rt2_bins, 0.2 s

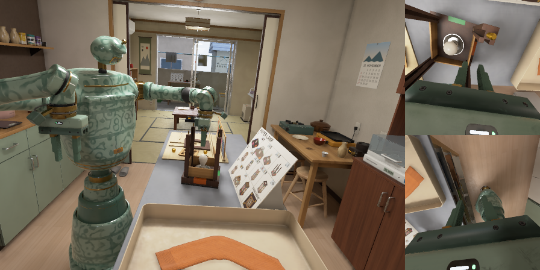R 419 -419 1120, 0 0 -100, -86 -51 0, 40. L 579 111 1054, 2 -4 -100, 38 -92 5, 23. Base. Camera 1032 -777 1405, -44 85 -30, 87 48 7

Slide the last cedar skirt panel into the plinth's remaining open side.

0 128 128 128 128 128 128 162 123 144 148 133 128 149 203 128 128 128
